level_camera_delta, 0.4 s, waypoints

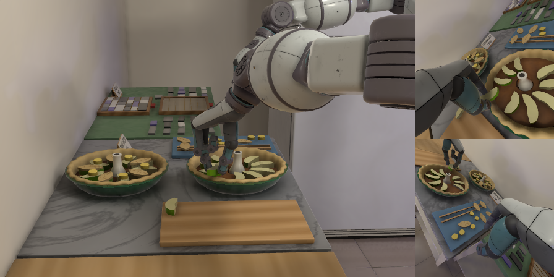R 129 370 1618, 1 100 0, -84 0 -54, 27, tips 21 25 153, 22 91 155, 9 55 93. L 16 435 1161, 0 100 -1, 86 -1 -50, 6, tips 21 -40 153, 23 -77 155, 9 -56 81. Camera 513, 0 30 95, 100 0 0

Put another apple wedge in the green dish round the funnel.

R500500500500500500499t500500500i500500500m500500500 L513505534501517499494t501492498i501508498m500500500
